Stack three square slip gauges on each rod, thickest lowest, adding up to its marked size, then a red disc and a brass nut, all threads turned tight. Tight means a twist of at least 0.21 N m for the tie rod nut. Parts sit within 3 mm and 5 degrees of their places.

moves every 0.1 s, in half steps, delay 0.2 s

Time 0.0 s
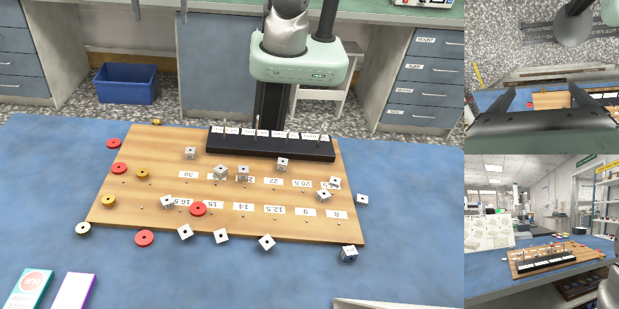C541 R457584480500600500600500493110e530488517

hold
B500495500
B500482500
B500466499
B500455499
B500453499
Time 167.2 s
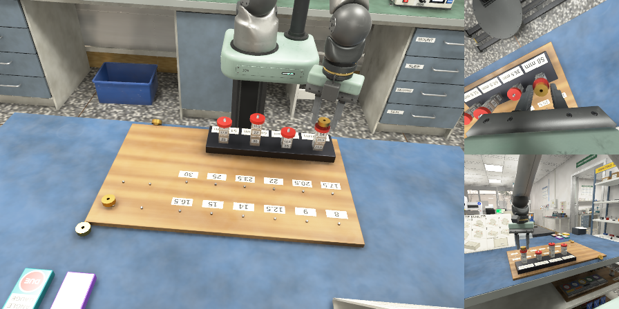C541 R558617416500600500594500467035e551502487

R500500500500392500500
R498500501500392500500
R500500500500392500500
R500500500500392500500
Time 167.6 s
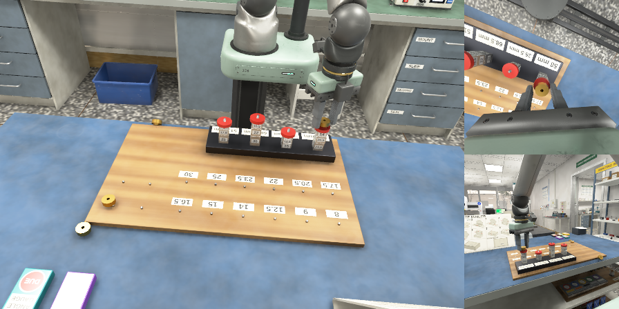C541 R558617416500600500588500547035e544501485

R500500500500392500500
R500500500500392500500
R500500500500392500500e480502494
R500500500500392500500
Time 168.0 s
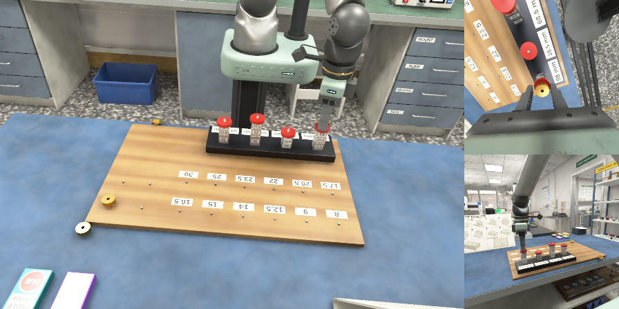C541 R558617416500600500525500597035e537501483

R500500500500392500500
R498500501500392500500
R500500500500392500500
R500500500500396500500
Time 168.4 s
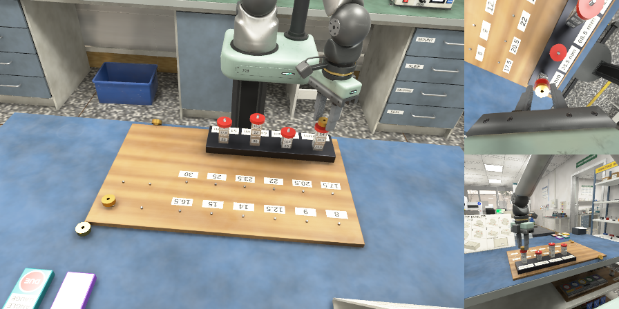C541 R558617416500600500445500584035e532502481

R500500500500412500500
R500500500500432500500
R500500500500462500500
hold
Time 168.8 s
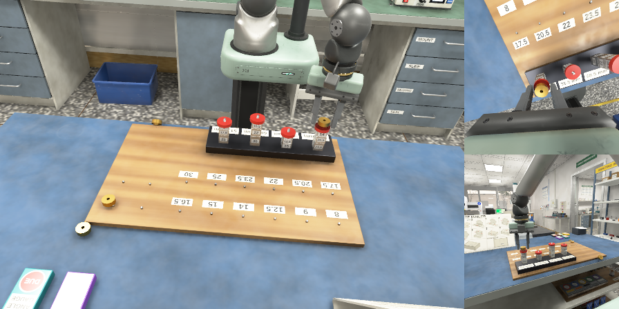C541 R558617416500600500404500526035e525503479

hold
hold
R500500500500504500465
R500500500500512500500
R500500500500532500500
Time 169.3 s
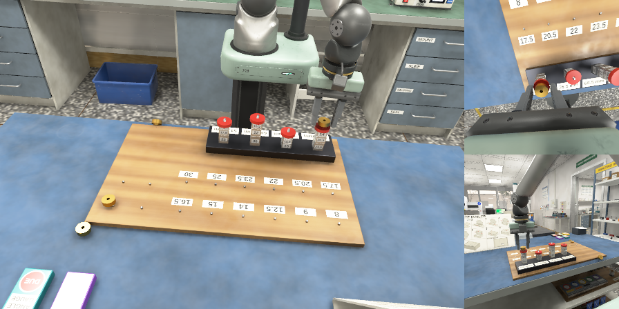C541 R558617416500600500401500516035e524503479

R500500500500556500500
R500500500500582500500
R500500500500600500500
R500500500500606500500
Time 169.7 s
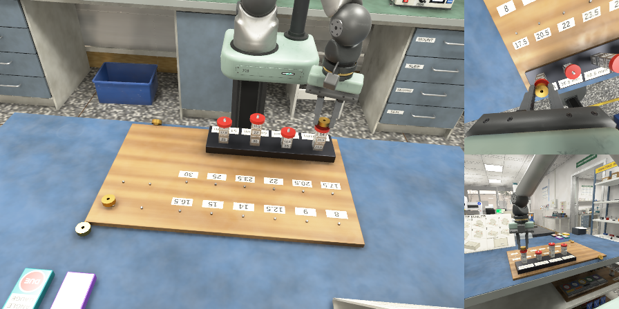C541 R558617416500600500408500540025e526503479

R500500500500608500500
R500500500500608500500e535496511
R502500499500608500500
R502500499500608500500
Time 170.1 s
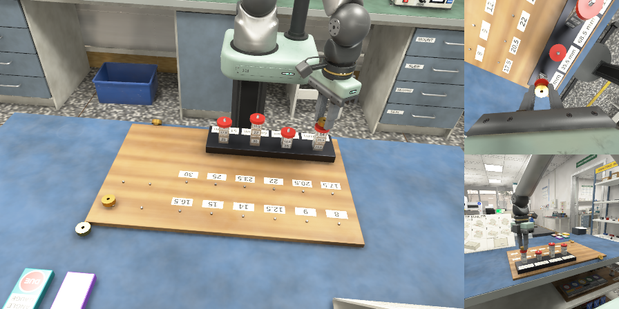C541 R558617416500600500464500593025e532502481

R501500497500608500500
R501500497500608500500
R501500497500608500500
R501500497500608500500
